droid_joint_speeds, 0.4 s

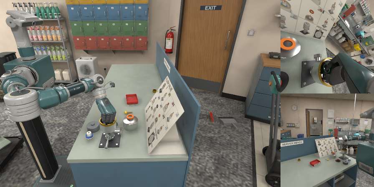R joints 97 53 -99 111 63 -97 93, 522 -235 124, -20 -6 -98, 77 -63 -11, 0, tips 15 35 124, 16 59 126, 7 42 71, -10 39 63, -22 39 58. Torso joints 695. Base. Camera 701 -906 648, -1 89 -46, 100 0 -1

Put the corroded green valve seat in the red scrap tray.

[-0.01, 0.00, 0.00, 0.00, -0.01, 0.01, 0.01, 1.00, 0.002, -0.003, 0.000, 0.000, -0.009, 0.000, -0.002, 0.002, 0.009, 0.000, 0.002, 0.005, -0.001, 0.001, 0.003, 0.000, 0.000, 0.000, 0.000]
